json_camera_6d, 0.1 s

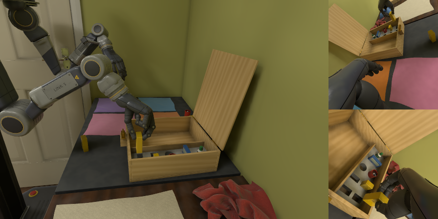R -77 81 587, 0 99 16, 97 -4 23, 13, tips 15 31 124, 24 60 125, 6 60 125, -10 43 56, -22 42 51. L -265 -165 953, -5 92 40, -72 -31 62, 96, tips 15 12 123, 21 -106 124, 4 -106 125, -13 -107 122, -28 -104 102. Base. Camera 469, 5 -91 -40
{"right": {"position": [-0.077, 0.081, 0.587], "rotation": [-0.229, -0.156, 0.961, 0.974, -0.035, 0.226], "gripper": 0.013, "thumb": [0.015, 0.031, 0.124], "index": [0.024, 0.060, 0.125], "middle": [0.006, 0.060, 0.125], "ring": [-0.010, 0.043, 0.056], "little": [-0.022, 0.042, 0.051]}, "left": {"position": [-0.265, -0.165, 0.953], "rotation": [-0.697, 0.251, -0.672, -0.715, -0.315, 0.624], "gripper": 0.096, "thumb": [0.015, 0.012, 0.123], "index": [0.021, -0.106, 0.124], "middle": [0.004, -0.106, 0.125], "ring": [-0.013, -0.107, 0.122], "little": [-0.028, -0.104, 0.102]}, "base": [0.000, 0.000, 0.000]}

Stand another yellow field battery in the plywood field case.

{"right": {"position": [-0.072, 0.108, 0.601], "rotation": [-0.227, -0.156, 0.961, 0.974, -0.042, 0.223], "gripper": 0.000, "thumb": [0.016, 0.046, 0.120], "index": [0.023, 0.052, 0.123], "middle": [0.005, 0.052, 0.122], "ring": [-0.010, 0.044, 0.055], "little": [-0.021, 0.042, 0.051]}, "left": {"position": [-0.266, -0.165, 0.952], "rotation": [-0.697, 0.251, -0.672, -0.715, -0.315, 0.624], "gripper": 0.096, "thumb": [0.015, 0.012, 0.123], "index": [0.021, -0.106, 0.124], "middle": [0.004, -0.106, 0.125], "ring": [-0.013, -0.107, 0.122], "little": [-0.028, -0.104, 0.102]}, "base": [0.000, 0.000, 0.000]}
